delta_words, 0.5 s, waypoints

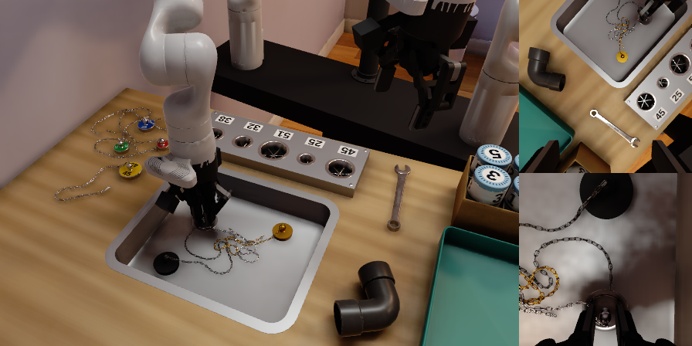R -118 602 547, 0 100 0, -88 0 48, 20. L 183 332 496, -12 99 0, -30 -3 95, 85. Camera 632, -1 68 73, 100 2 0

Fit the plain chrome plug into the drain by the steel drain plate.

R up 10 tipaway 0 close 20
